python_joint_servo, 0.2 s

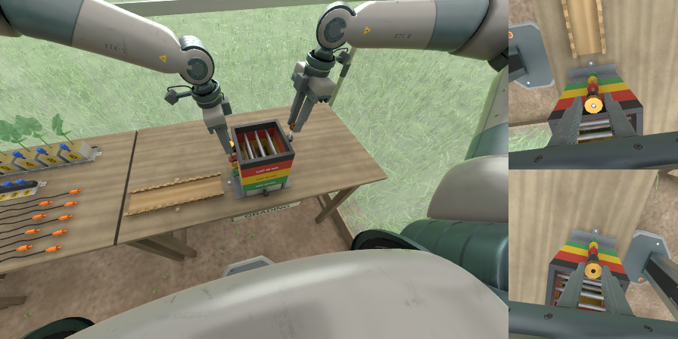R joints 113 55 -107 118 -73 79 -36, 520 -258 278, -1 15 -99, -100 -10 0, 30. L joints 118 13 -119 109 -67 55 -7, 521 -29 242, 0 -14 -99, 100 0 0, 40. Torso joints 763. Base. Camera 126 -19 657, 55 -14 -82, -25 -97 0
right.servo_j([1.966, 0.959, -1.866, 2.055, -1.275, 1.373, -0.623])
right.gripper.move(0.030)
left.servo_j([2.062, 0.223, -2.069, 1.898, -1.177, 0.954, -0.122])
left.gripper.move(0.040)
torso.move(0.763)
base.move(0.000, 0.000, 0.000)

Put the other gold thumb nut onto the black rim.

right.servo_j([1.943, 0.944, -1.866, 2.060, -1.294, 1.349, -0.608])
right.gripper.move(0.000)
left.servo_j([2.063, 0.222, -2.069, 1.899, -1.177, 0.953, -0.120])
